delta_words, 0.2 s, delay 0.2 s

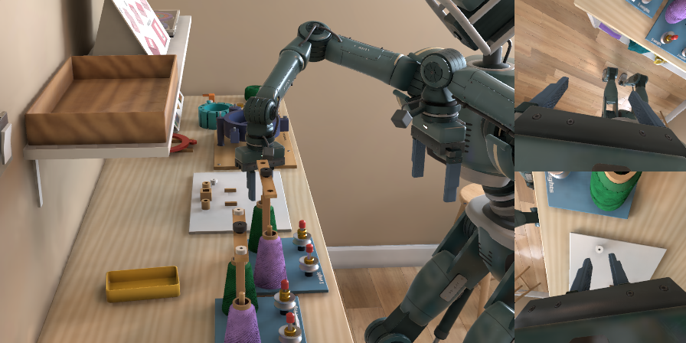R 4 735 1731, 0 100 0, -90 0 -43, 31. L 314 529 1295, 0 100 0, -27 0 96, 110. Base. Camera 830, 0 36 93, 100 0 0

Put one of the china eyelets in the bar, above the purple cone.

R left 1 down 35 away 1 ccw 2 L right 0 B500500500
